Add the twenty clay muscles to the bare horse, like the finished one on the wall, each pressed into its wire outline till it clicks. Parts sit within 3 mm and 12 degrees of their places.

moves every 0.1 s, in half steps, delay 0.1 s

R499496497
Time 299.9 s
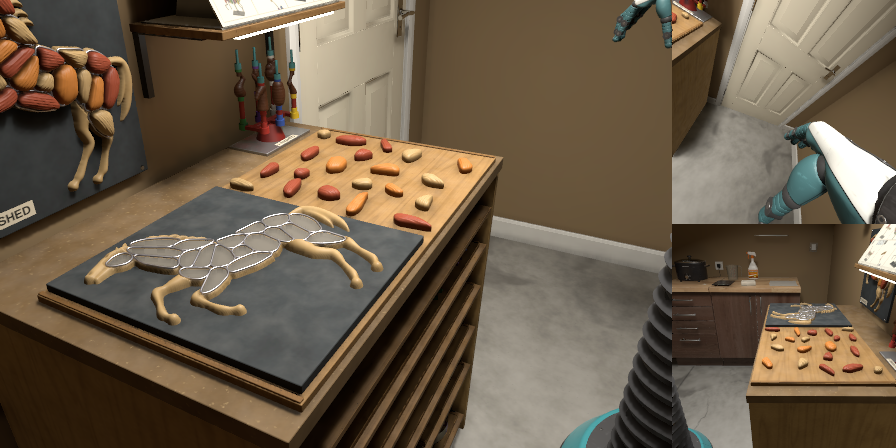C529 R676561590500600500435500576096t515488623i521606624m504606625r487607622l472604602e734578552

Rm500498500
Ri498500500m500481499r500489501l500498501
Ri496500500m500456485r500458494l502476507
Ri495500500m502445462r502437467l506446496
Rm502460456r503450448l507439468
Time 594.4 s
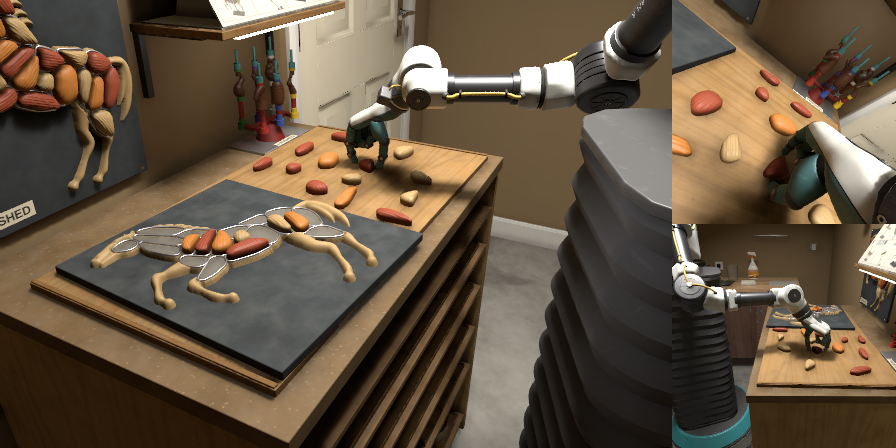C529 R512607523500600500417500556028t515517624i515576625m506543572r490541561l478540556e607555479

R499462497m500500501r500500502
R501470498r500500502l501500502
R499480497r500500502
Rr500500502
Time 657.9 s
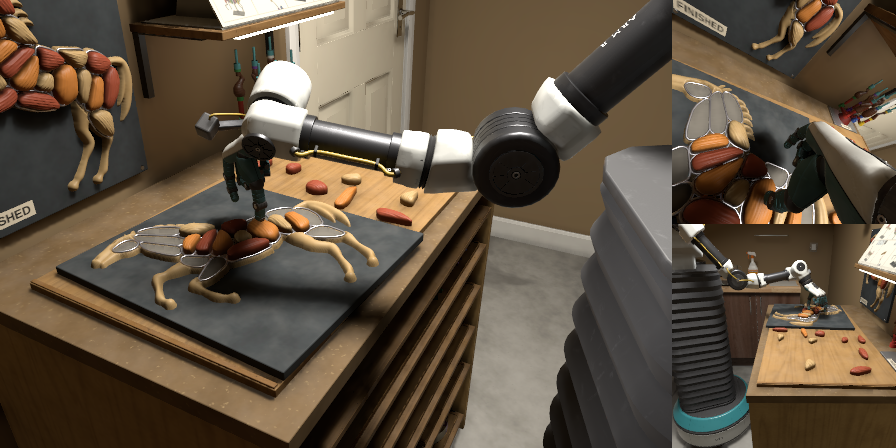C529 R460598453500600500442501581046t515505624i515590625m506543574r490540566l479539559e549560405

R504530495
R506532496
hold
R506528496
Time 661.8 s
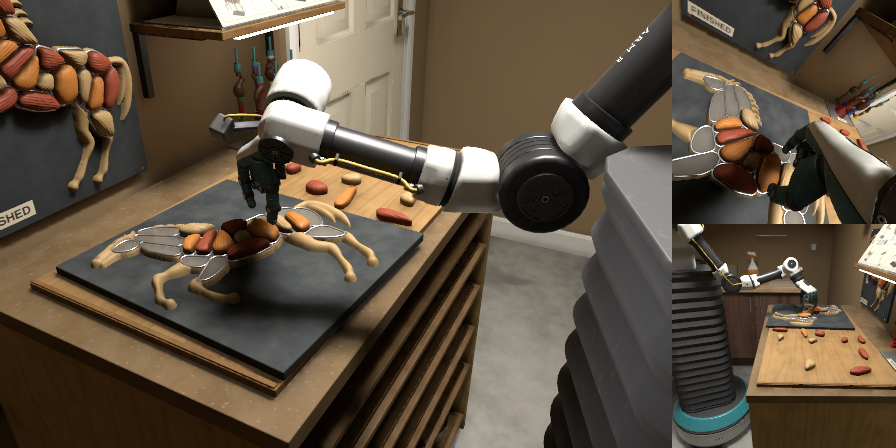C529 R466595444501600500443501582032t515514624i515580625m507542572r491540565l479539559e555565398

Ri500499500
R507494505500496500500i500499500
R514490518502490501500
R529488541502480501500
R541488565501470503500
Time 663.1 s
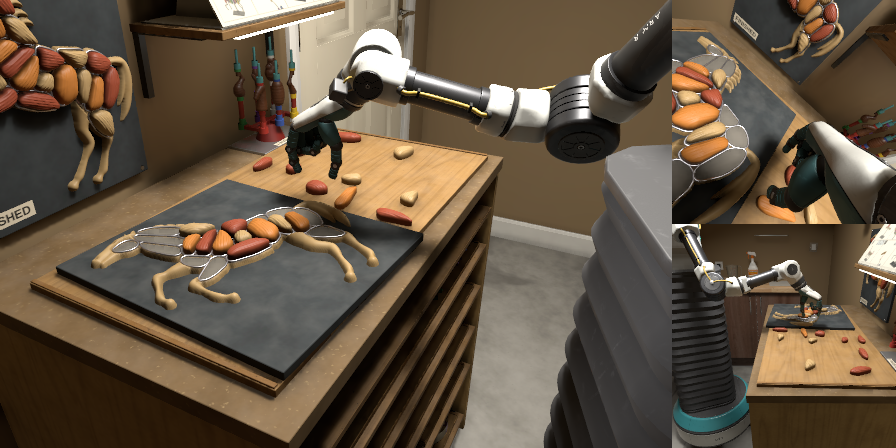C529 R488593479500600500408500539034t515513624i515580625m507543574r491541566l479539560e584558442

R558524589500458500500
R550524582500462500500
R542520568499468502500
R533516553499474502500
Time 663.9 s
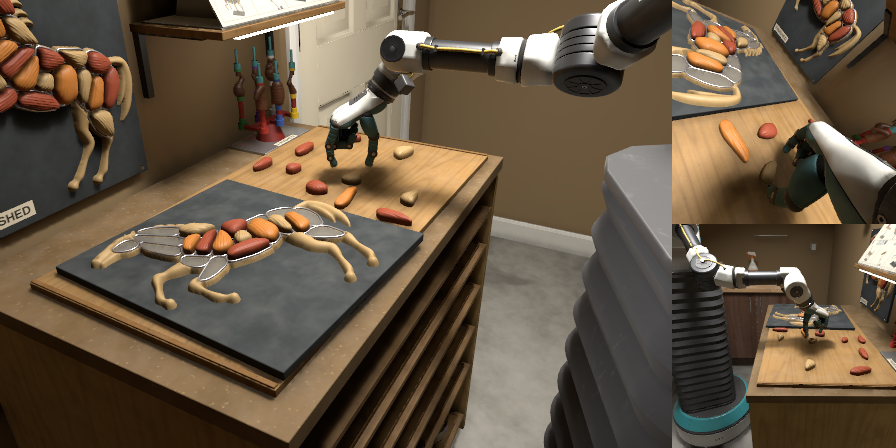C529 R503601506500600500400500499034t515513624i515580625m507543574r491541566l479539560e589542458

hold
hold
R500506496501500498500
R500514496
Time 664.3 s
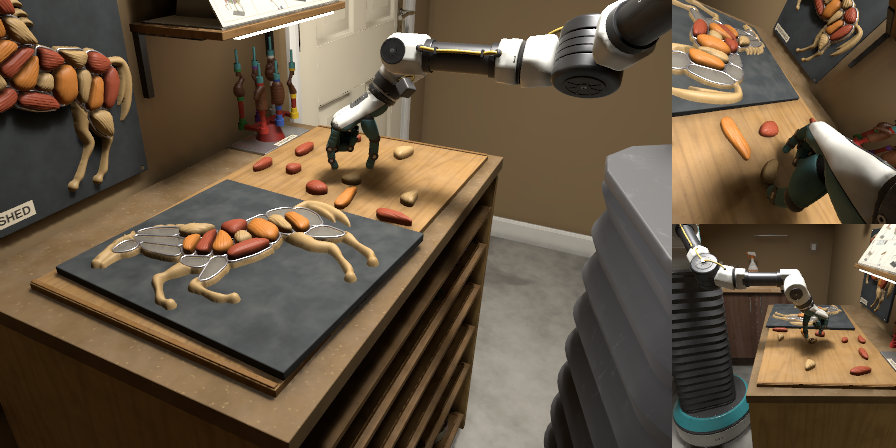C529 R503602506499600500400499498034t515513624i515580625m507543574r491541566l479539560e589542458

R498524495
R501524498
R501522496
R501514496
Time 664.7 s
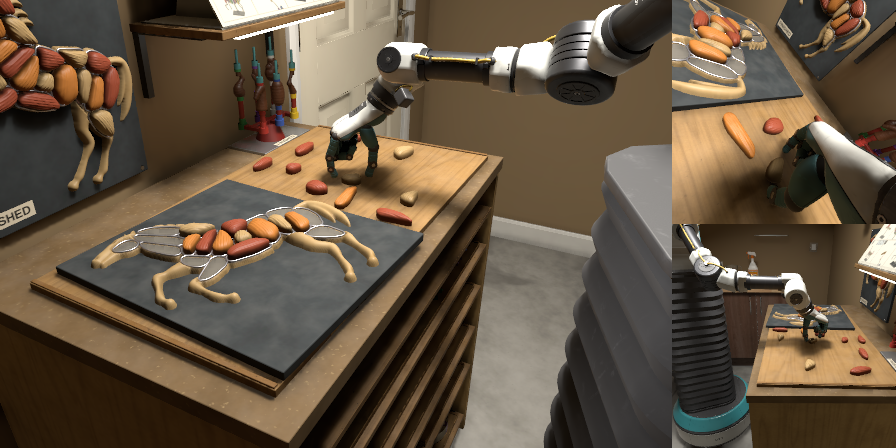C529 R503607505500600500400500498034t515513624i515580625m507543574r491541566l479539560e586544456

hold
hold
R501496498
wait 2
Rt500511500i500489500
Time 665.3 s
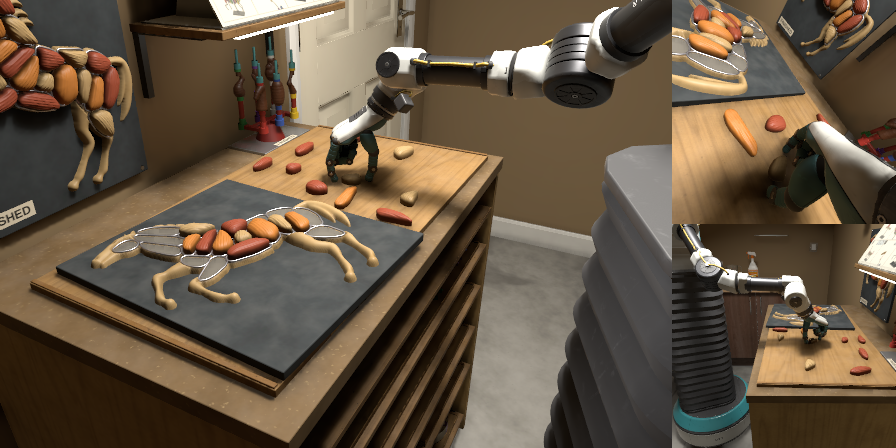C529 R503609505500600500400500498034t515513624i515580625m507543574r491541566l479539560e585545455

Rt501504500i501496500m500500499
Rt500503500i500497500m499500500
Rt500503500i500496500
Ri500496500
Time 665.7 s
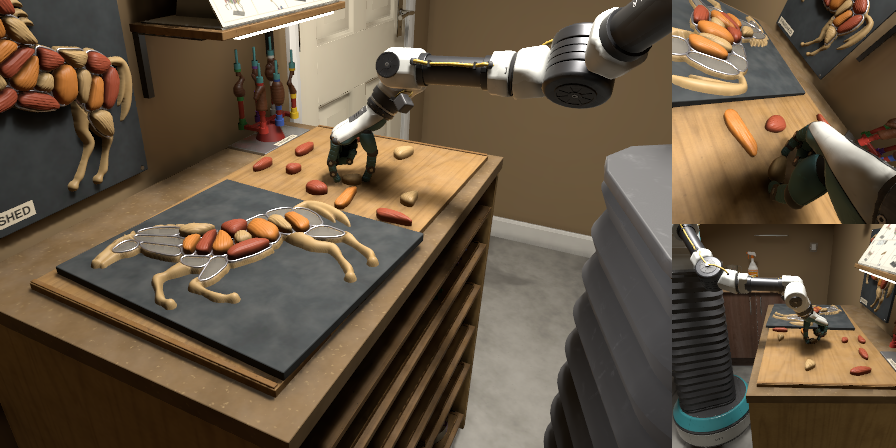C529 R503609505500600500400500498026t515518624i515575625m506543574r491541566l479539560e585545455

Rt500504500i500495500
Rt500502500i500498500
Rt501506499i501493499m501500498r499500498l500500499
Rt501509498i501490498m501500497r499500497l501500497
Rm500500497
R501488496t500509499i500490498m500500497r500500497l501501497
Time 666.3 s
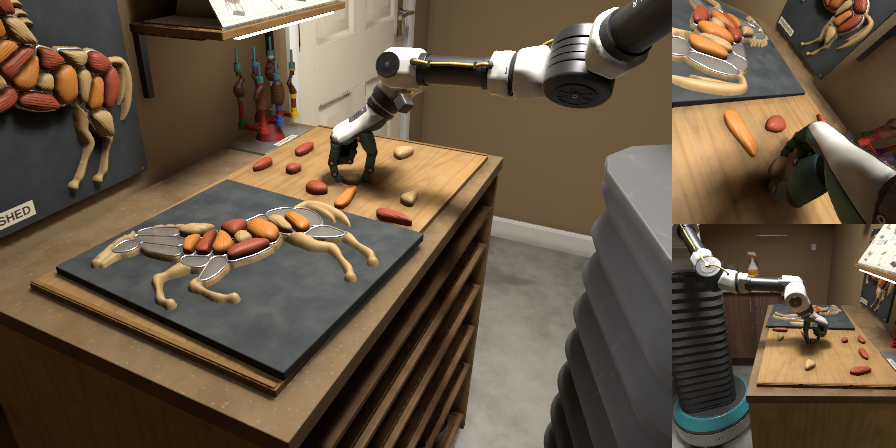C529 R503609505500600500400500498022t515521624i516572625m506543572r490540564l479539558e585545455

R501476496t500506500i500493499m500500497r500500497
R501464498t500504500i501496500m500500497l500500498
R501458498i501496499m500500497r500501498l500500498
R503460497m500501499
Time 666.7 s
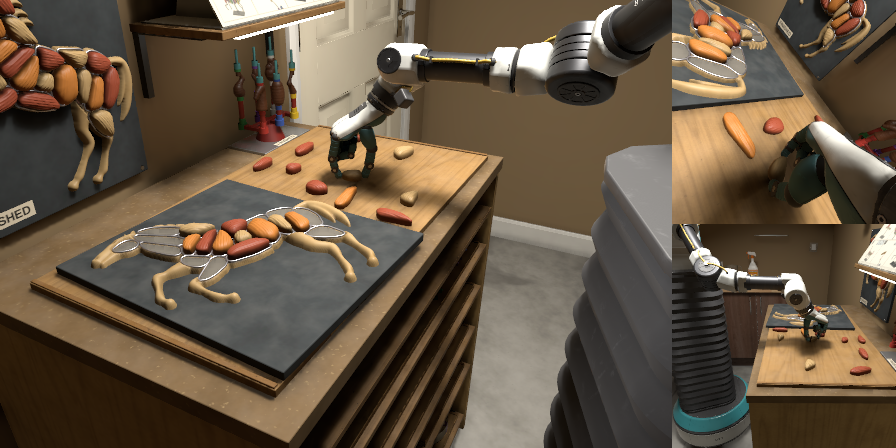C529 R503606505500600500400500498022t515520625i515572626m506543568r490540561l479540555e587544456

R501470496l500501500
R501480496
hold
R501494496
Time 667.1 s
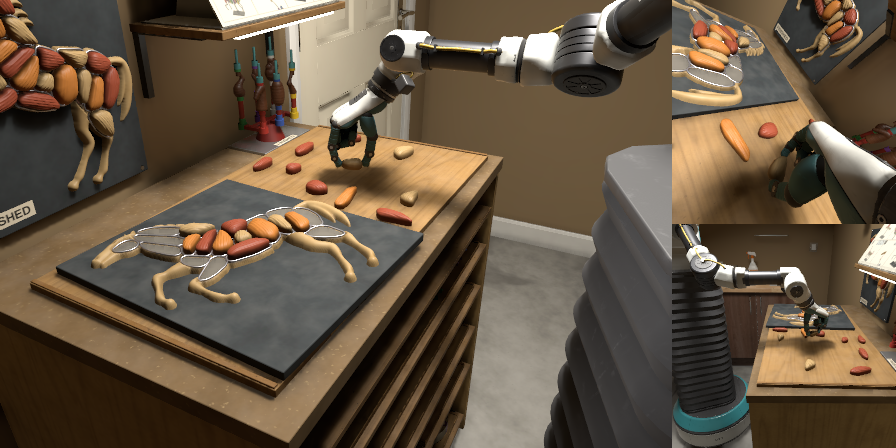C529 R503600505500600500400500498023t515520625i515572625m506544567r490541560l478541554e589542458

hold
hold
R491492486
R480486469500502500500
R460480444500504500500
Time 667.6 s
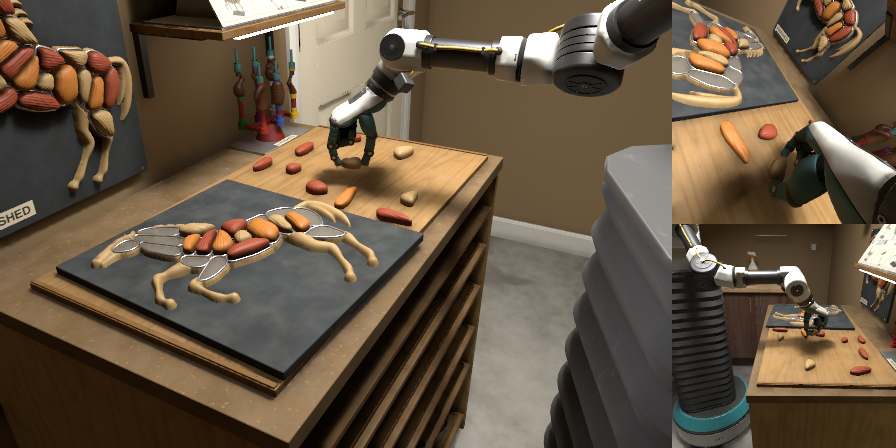C529 R502600504500600500400500498023t515520625i515572625m506544567r490541560l478541554e589542458

R448474424500508500500
R435468408500508500500
R431466402500508500500
R426474398500508500500
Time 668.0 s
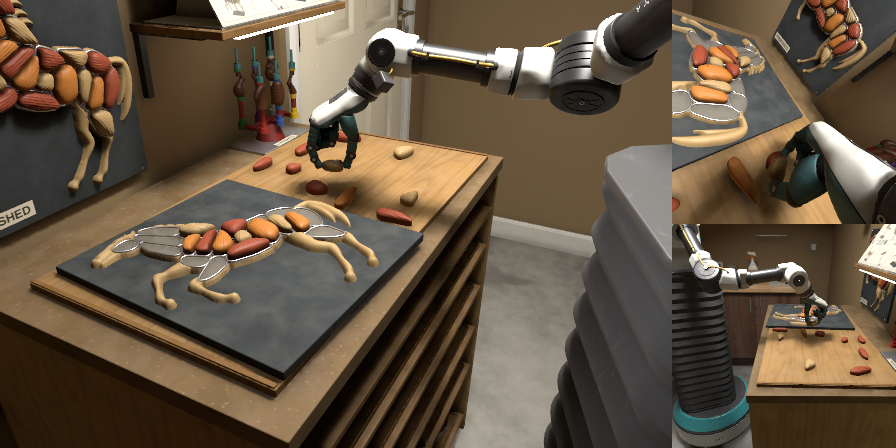C529 R492595490500600500400500503023t515520625i515572625m506544567r490541560l478541554e587547454

R424482398500510500500
R424490398500510500500
R424492398500508500500
R425496396500508500500
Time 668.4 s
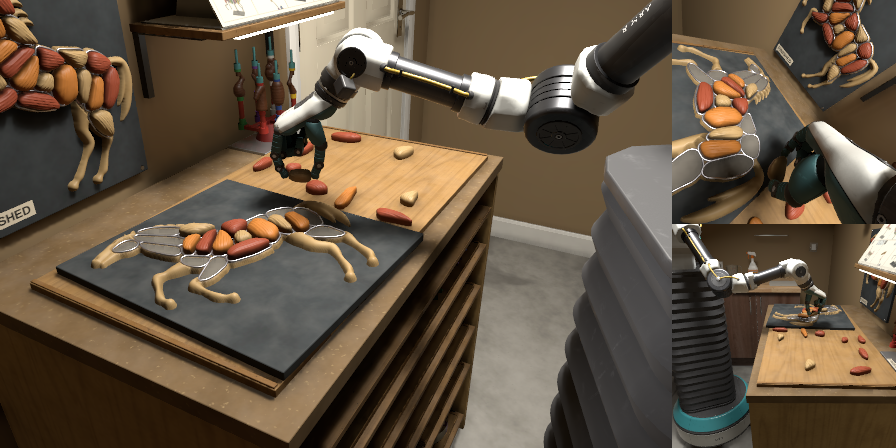C529 R478593471500600500400500509023t515520625i515572625m506544567r490541560l478541554e575557441

R425498396502510501500
R425500396502510501500
R426500396502508501500
R428502399500508500500
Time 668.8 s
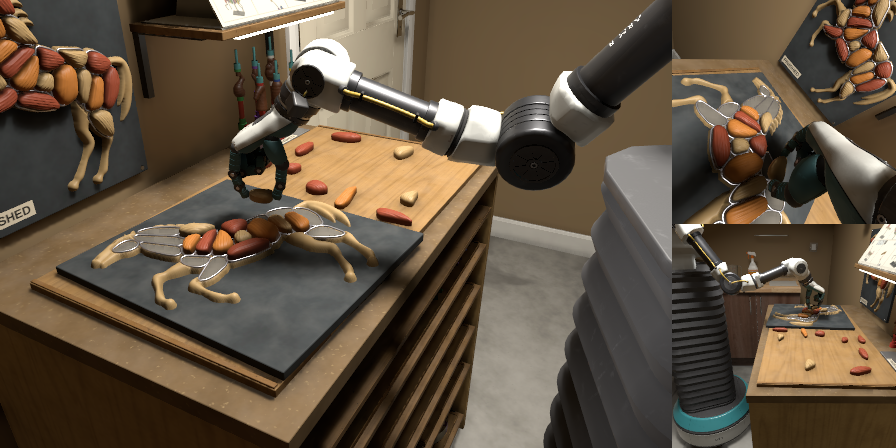C529 R463593452500600500401500515023t515520625i515572625m506544567r490541560l478541554e561562422

R429502400500508500500
R435502408500508500500
R442502417500508500500
R454502435
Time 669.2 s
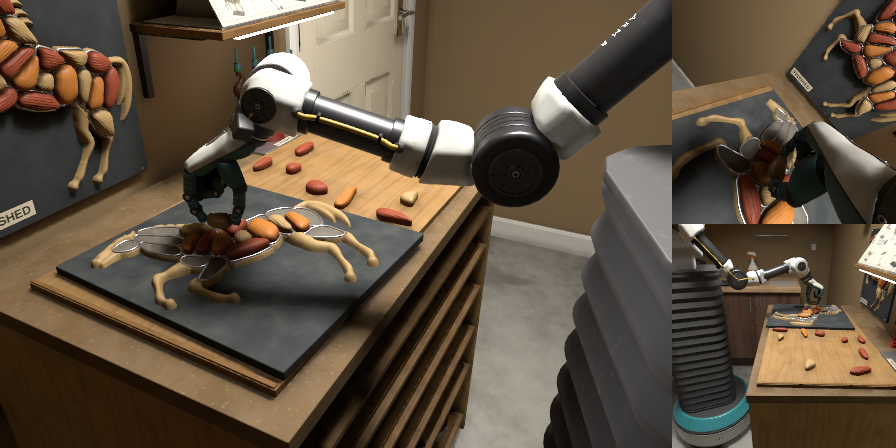C529 R450594434501600500402501520023t515520625i515572625m506544567r490541560l478541554e548559405

R466502450502504501500
R480504469
R488506480
R497506492499502502500
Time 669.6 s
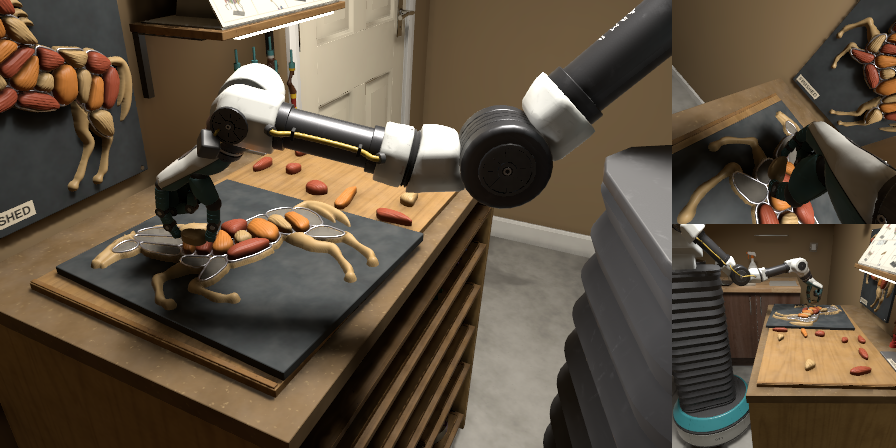C529 R444595425501600500403501522023t515520625i515572625m506544567r490541560l478541554e542556397

R500504496
hold
hold
hold
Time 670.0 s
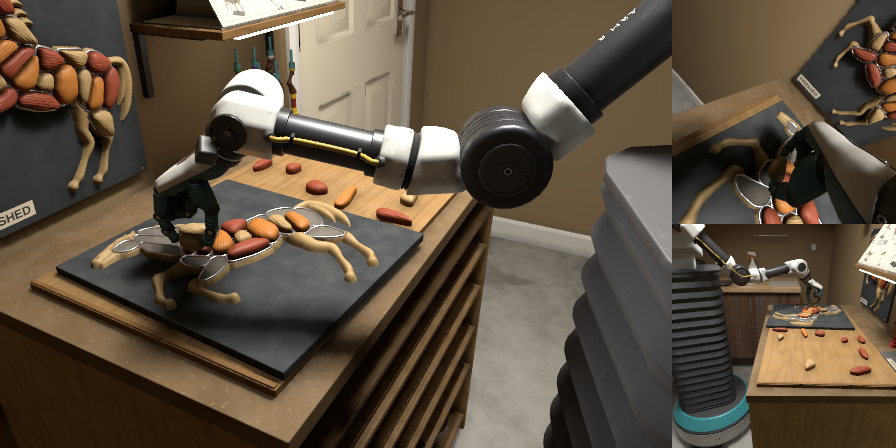C529 R443596425500600500403500523023t515520625i515572625m506544567r490541560l478541554e542556396

R501508496
R501518496
R503526497
R503524499500502500500
R503520499
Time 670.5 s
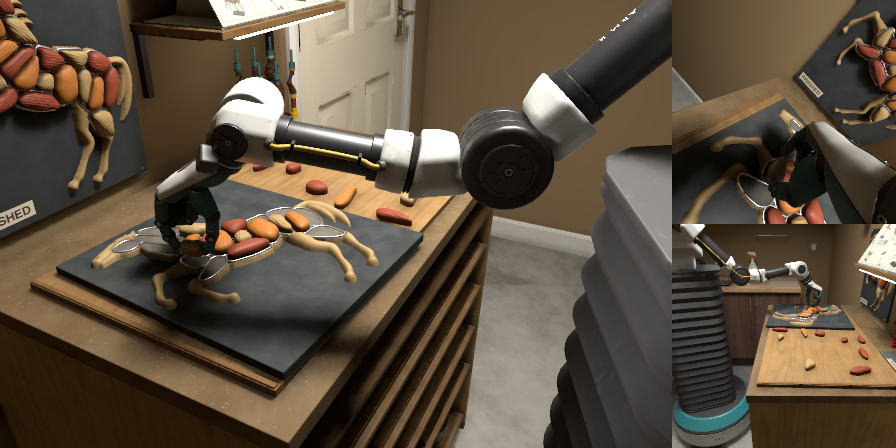C529 R443600424500600500403500523023t515520625i515572625m506544567r490541560l478541554e543556396

R501512498
R501504498
hold
hold
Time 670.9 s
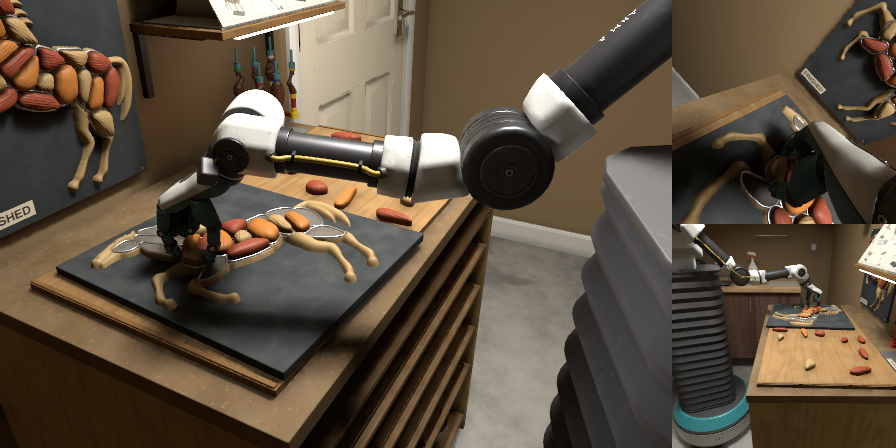C529 R443603425500600500403500524023t515520625i515572625m506544567r490541560l478541554e543556396

Rt499504499i500497500
Rt500501500i500499500
Rt500499500i500501500
Rt500496500i500503500
